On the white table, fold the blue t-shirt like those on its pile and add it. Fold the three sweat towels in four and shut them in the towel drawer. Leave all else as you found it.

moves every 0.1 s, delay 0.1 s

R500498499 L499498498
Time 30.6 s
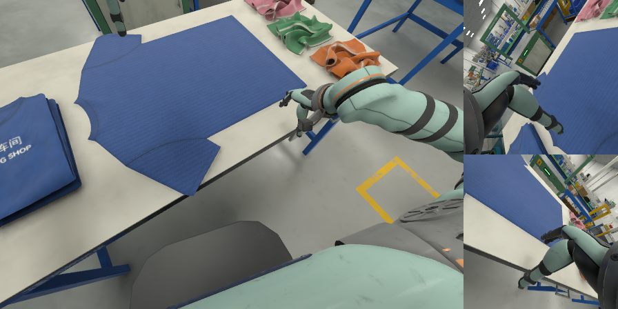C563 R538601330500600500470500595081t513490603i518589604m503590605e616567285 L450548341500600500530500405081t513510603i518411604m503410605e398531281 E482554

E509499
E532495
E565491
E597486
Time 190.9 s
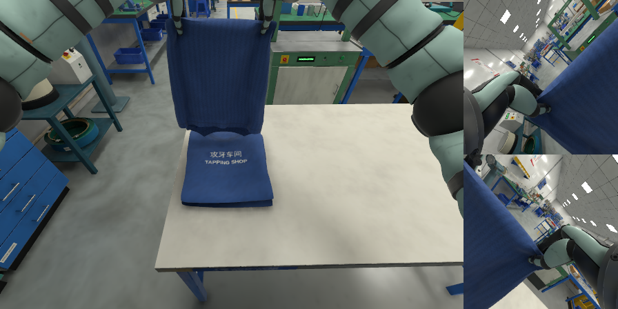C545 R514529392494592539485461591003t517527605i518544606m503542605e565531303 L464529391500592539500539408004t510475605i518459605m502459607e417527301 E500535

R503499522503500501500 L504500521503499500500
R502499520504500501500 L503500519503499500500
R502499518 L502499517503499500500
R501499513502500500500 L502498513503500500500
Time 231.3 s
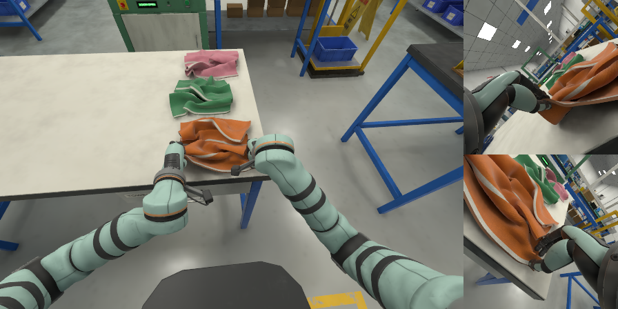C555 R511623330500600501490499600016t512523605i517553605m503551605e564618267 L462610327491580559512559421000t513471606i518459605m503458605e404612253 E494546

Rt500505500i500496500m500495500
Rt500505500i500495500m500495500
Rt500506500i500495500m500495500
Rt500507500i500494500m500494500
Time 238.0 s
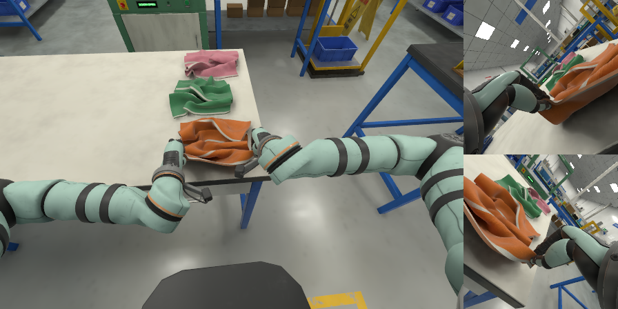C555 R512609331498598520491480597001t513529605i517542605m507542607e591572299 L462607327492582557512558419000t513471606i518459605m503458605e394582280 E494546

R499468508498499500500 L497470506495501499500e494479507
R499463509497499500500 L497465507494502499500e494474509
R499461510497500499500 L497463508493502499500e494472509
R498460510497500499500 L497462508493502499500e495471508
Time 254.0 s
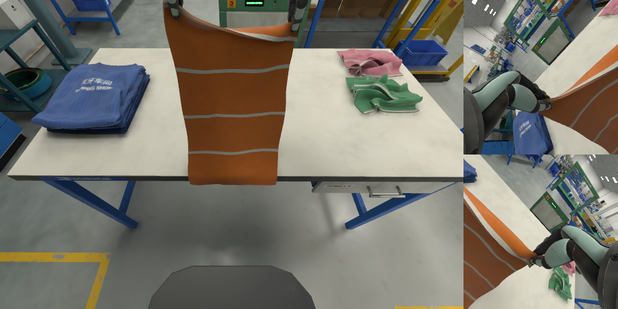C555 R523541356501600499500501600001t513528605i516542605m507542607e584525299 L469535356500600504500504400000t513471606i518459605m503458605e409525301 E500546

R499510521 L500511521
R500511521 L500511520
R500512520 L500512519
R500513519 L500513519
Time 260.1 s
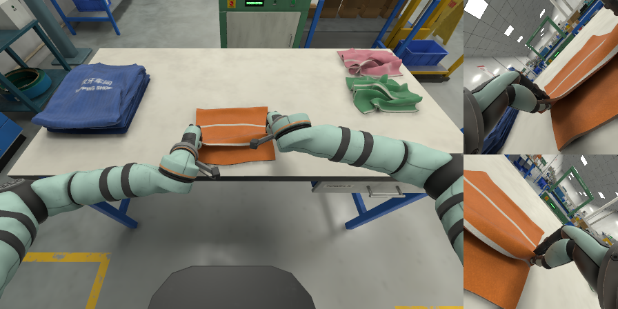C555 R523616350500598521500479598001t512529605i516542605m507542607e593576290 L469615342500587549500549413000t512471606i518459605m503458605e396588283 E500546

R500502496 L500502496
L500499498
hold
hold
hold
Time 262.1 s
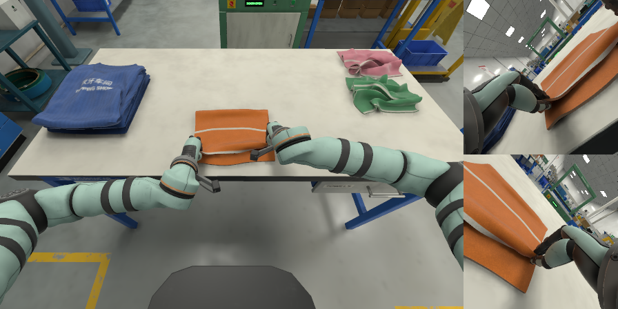C555 R523620344500598519500481598001t512529605i516542605m507542607e594579288 L469619336500586550500550414000t512471606i518459605m503458605e395592279 E500546

R500501494 L500502494
R500501495 L500501496
hold
hold
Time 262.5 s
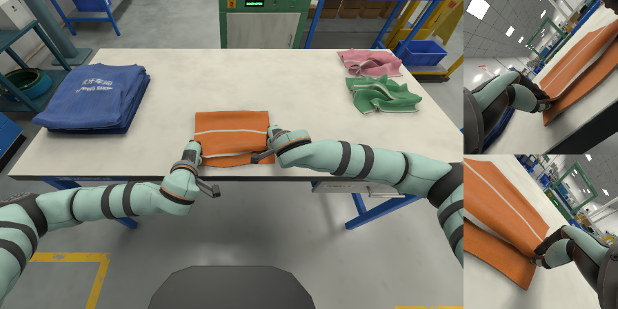C555 R523621342500598517500483598001t512528605i516542605m507542607e595579288 L469621334500587550500550413000t512471606i518459605m503458605e395593278 E500546

R500499499
hold
Rt502524491m497491495
Rt502515495i501497498m497499498 L500498498t502484494i499505498m500500499
R500498498t501497499i501513501m497512500 L500497498t501502498i500488501m500487500
R500498497499500500500t501484499i501521501m499522499 L500497498t500515499i500478500m500482500
Rt501480499i500524500 Lt500518499i499479500m500479500
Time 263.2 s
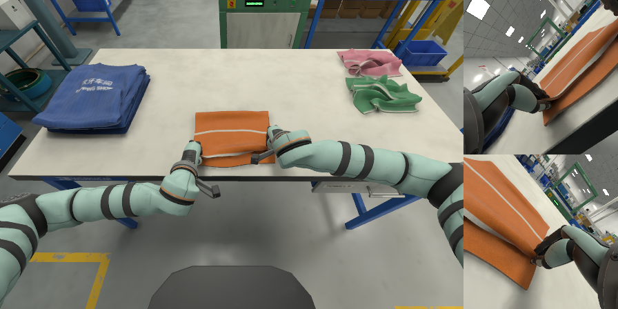C555 R524621342500598517500483598004t512529605i517545605m504545606e595579287 L469620334500587550500550413002t512470605i518456606m503454605e395593278 E500546

R500498498t500483500m500513499 L500498498i499483499m500486500
Rt500493500i500508499m500508499 L500497498t500507500i499493500m500493500
R500498498499500500500 L500497498t500503500
R500498497m500503500 L500498498
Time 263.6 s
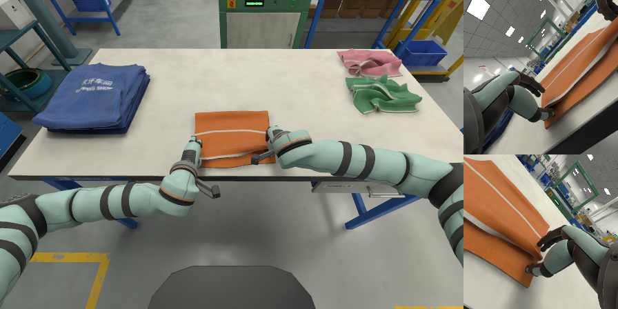C555 R524621342500599516500484599043t513511605i517568605m503565605e595579287 L469620334500587550500550413039t513486604i517435605m503434605e395593278 E500546

L500498498
R500498498 L500498498
R500498498 L500498498
R500498498499500500500 L500497498
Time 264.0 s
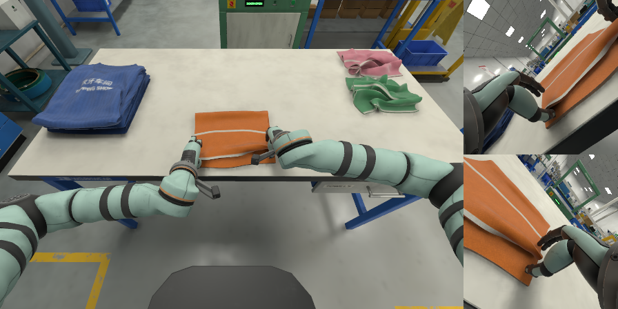C555 R524621341500599515500485599044t513511605i518568605m503568605e595579287 L469619333500587550500550413040t512487604i517434606m503434605e395593278 E500546

R500498497 L500497498
L500498498
L500498498
R500498498499500500500 L500497498
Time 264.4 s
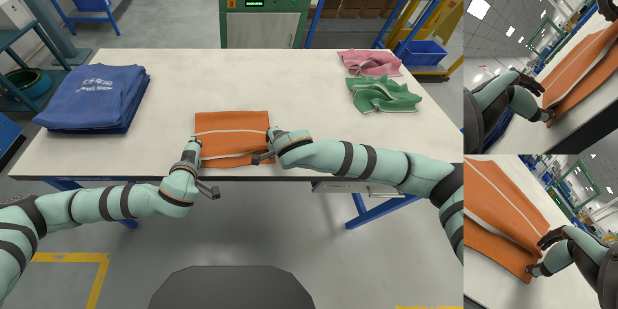C555 R524621340500599515500485599044t513511605i518568605m503568605e595579287 L469619333500587550500550413040t512487604i517434606m503434605e395593278 E500546

hold
hold
hold
R500494497 L500495494e499498501
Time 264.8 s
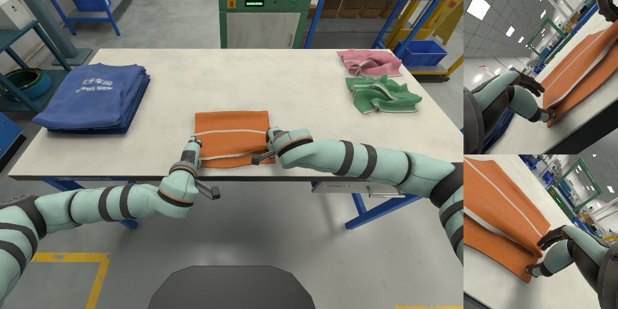C555 R524621340500599514500486599044t513511605i518568605m503568605e595578287 L469619332500587550500550413040t512487604i517434606m503434605e395593278 E500546

R501489496 L500491489
R503484494501498500500 L500487488499500500500
R505480492501496500500 L500483489497501500500
R507478492501491500500 L501480492494503501500
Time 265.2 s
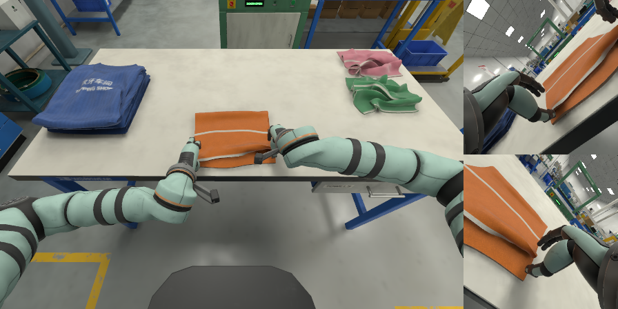C555 R525616338500599514498486599044t513511605i518568605m503568605e597577287 L469615328500587549500549413040t512487604i517434606m503434605e395594277 E500546

R509478492501487500500 L502479495491504501500e500490510
R511478491502485501500 L504478497490505501500e502488513
R512478491502485501500 L506477497490505501500t500499500e505490513
R514479491502485500500 L507477497490505501500e508490514
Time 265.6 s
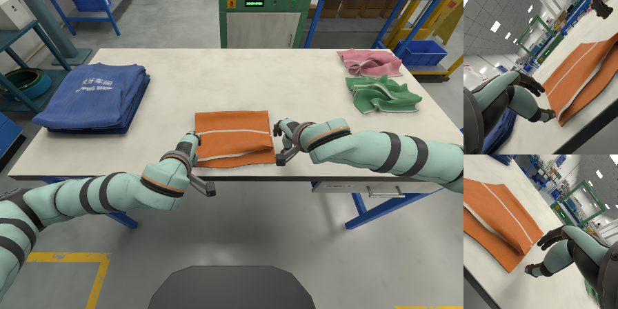C555 R529606335496599517479483596044t513511605i518568605m503568605e606568283 L470606326502593537493537407040t512487604i517434606m503434605e395591280 E500546

R516481491501485501500 L508478498491505501500e510489516
R516484492501486501500 L509479499491504501500
R515486494502488501500 L508481500492504501500
R513489495501491500500 L507485500494503500500
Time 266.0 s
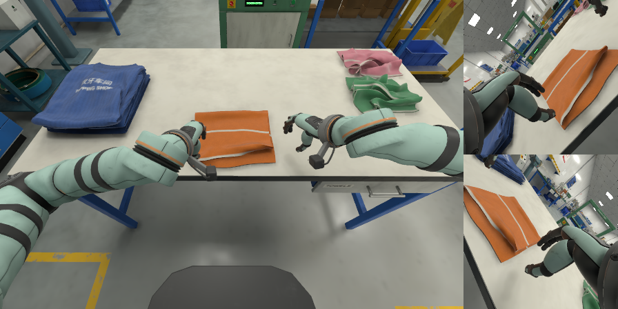C555 R535599331492598518458480589044t513511605i518568605m503568605e616558274 L474597325503597523486523404040t513486604i517434606m503434605e399586287 E500546

R509492495500493500500 L505489499495502500500
R504495497
hold
hold
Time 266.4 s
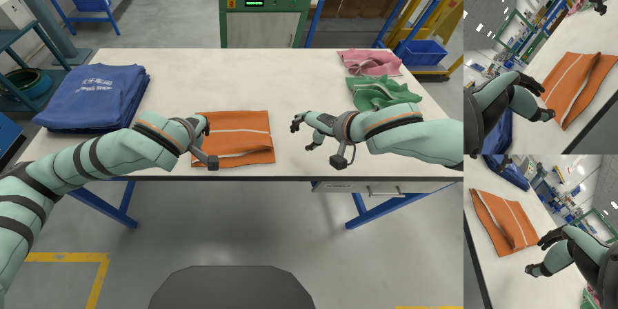C555 R539596330490598518451480585044t513511605i518568605m503568605e620552268 L476594325503599517483517403040t513486604i517434606m503434605e401583290 E500546

hold
hold
L500498499 B504499500
B514496500
B528493500
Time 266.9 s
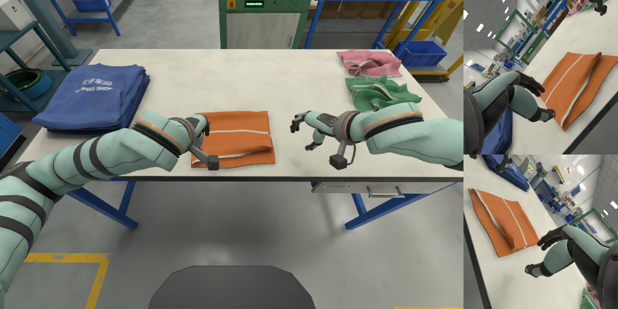C555 R539596331490598518451479585044t513511605i518568605m503568605e620552268 L476593326503598517483518403040t513486604i517434606m503434605e402583291 E500546

B540490500
B548487500
B551486501
B550487501
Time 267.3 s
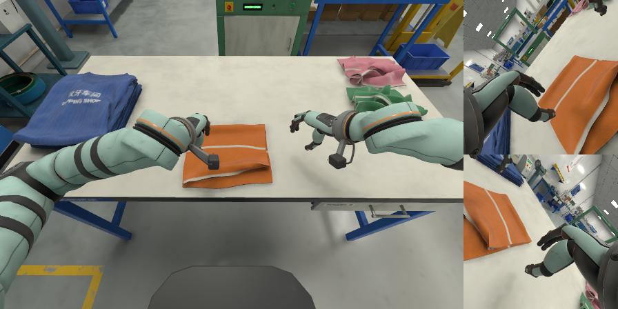C555 R539597331490598517451480585044t513511605i518568605m503568605e619552265 L476594326503599517483517403040t513486604i517434606m503434605e401583287 E500546

B543489500
B531492500
B517495500
hold
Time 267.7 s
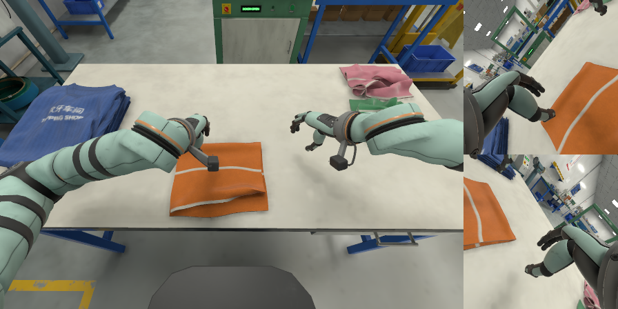C556 R538597329490598517451480585044t513511605i518568605m503568605e619551264 L476594324503599517483517403040t513486604i517434606m503434605e401582287 E500546

R499496495501500500500
R499498498
hold
hold
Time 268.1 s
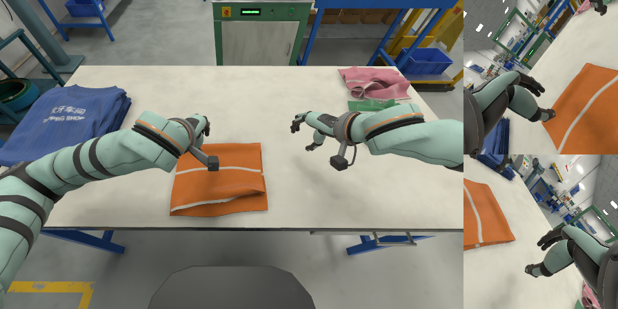C555 R539596330490598518451479585044t513511605i518568605m503568605e620552268 L476593325503598517483518403040t513486604i517434606m503434605e402583292 E500546

hold
hold
hold
hold
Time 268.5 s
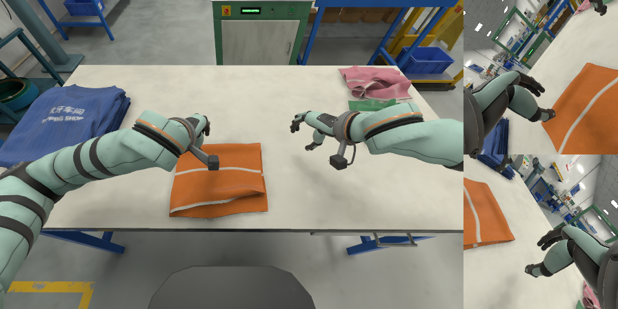C555 R539596330490598518451479585044t513511605i518568605m503568605e620552267 L476594325503599517483517403040t513486604i517434606m503434605e402583290 E500546

hold
R499499497500498500500 L503499502498501500500i500501499m500501500
R499499495499495499500 L506499505496502501500
R498499492499492499500 L509500507494502502500
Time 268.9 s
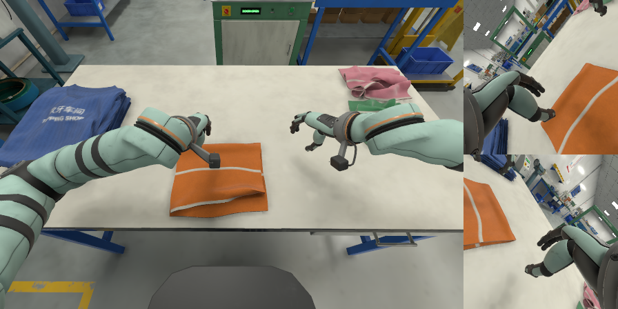C555 R539596329490598517449480584044t513511605i518568605m503568605e620552267 L477594326503599515482515403039t513486604i517435605m503435605e402582291 E500546

R497500489499489499500 L512501509492503502500
R496501487498487498500 L515502511490504502500
R495501487498486498500 L516503512490504503500
R494502487498486498500 L516504512490504503500
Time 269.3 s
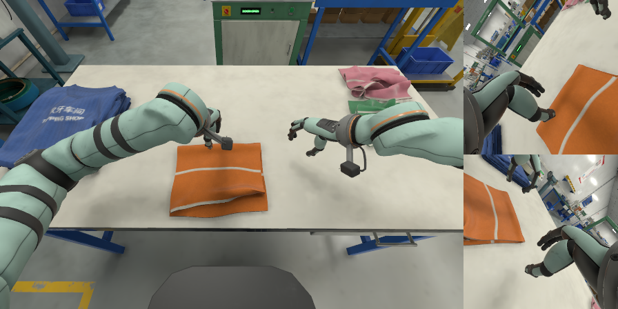C555 R537597325489599514435483574044t513511605i518568605m503568605e621549266 L483595331499600501477501403039t513486604i517435605m503435605e408580295 E500546

R493503486498486498500 L516504512489504502500
R492503486498485498500 L516505511489504502500
R492503486497485498500 L516506510490504503500
R492504487497486498500 L517506510490504503500
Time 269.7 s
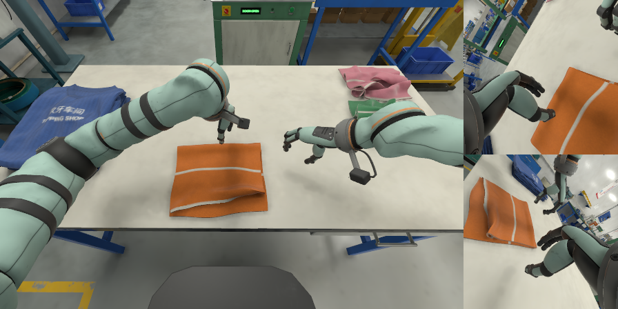C555 R534599318491599507418488555044t513511605i518568605m503568605e621547267 L491599336493598482471481406039t513486604i517435605m503435605e420576301 E500546

R491504487498486498500 L517507510490504502500
R491504487498486497500 L516508510490504502500
R490505487499486497500 L516508509491503503500
R488506486499486498500 L516509509492503503500
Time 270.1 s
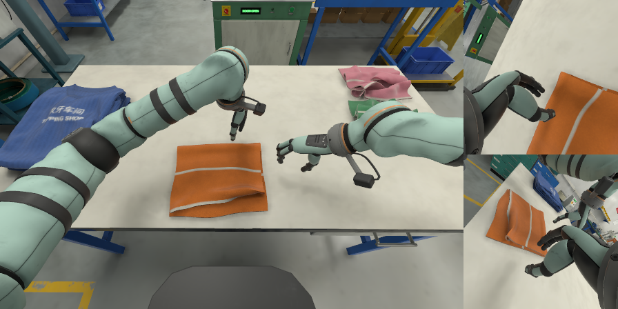C555 R531602313493600504408492539044t513511605i518568605m503568605e619548269 L498602340488594468467466412039t513486604i517435605m503435605e429574303 E500546

R488507486499486497500 L516511508492503503500
R487508487499485497500 L516512508492503504500
R486509487499486497500 L516513507492503504500
R486509488499487497500 L515513506493502503500
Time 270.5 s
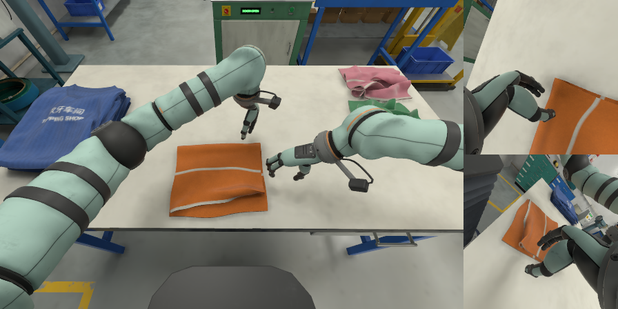C555 R526606308497600501402497518044t513511605i518568605m503568605e616552274 L506608344481588456465452420039t513486604i517435605m503435605e442570304 E500546

R487507490500488498500 L513511505495502502500
R489505492500491498500 L510508504496502502500
R492504493500494499500 L506506502497501502500
R495501496500497500500 L503503499
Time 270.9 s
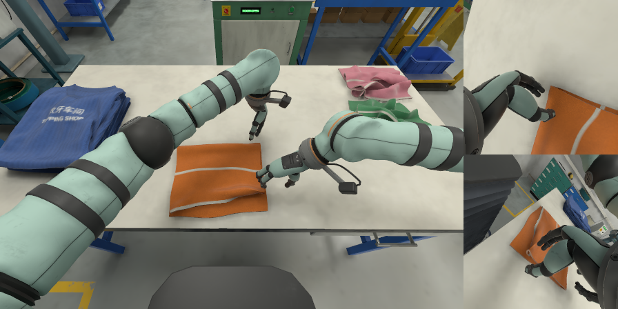C555 R521610304500600500400500502044t513511605i518568605m503568605e612556279 L511613346476582448465443426039t513486604i517435605m503435605e457566302 E500546

R498499498 L500499498
hold
L498498499
hold
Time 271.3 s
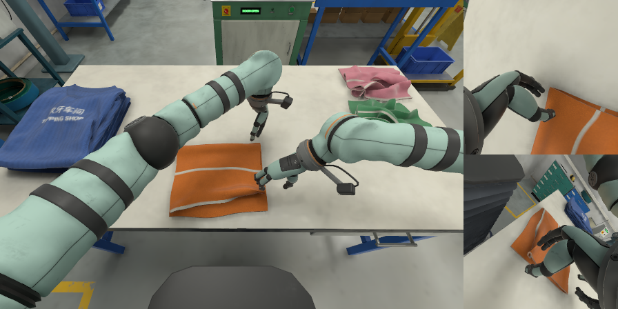C555 R520610303500600500400500500044t513511605i518568605m503568605e611557280 L512613346475582448466442426039t513486604i517435605m503435605e459566302 E500546

hold
L499500499
L498502500
L498503500
L498504500
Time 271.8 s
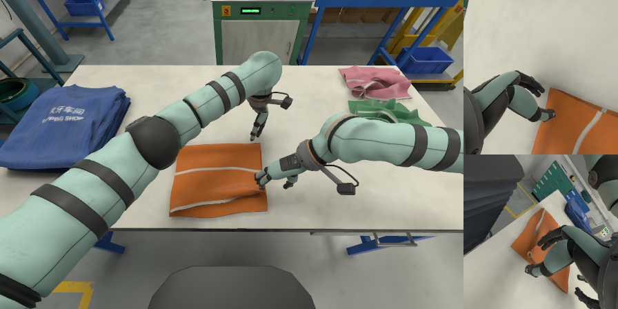C555 R521610303500600500400500500044t513511605i518568605m503568605e611557280 L512614347475582448466443426039t513486604i517435605m503435605e460565302 E500546

L498506499
L499507499
L499507498
L498507497
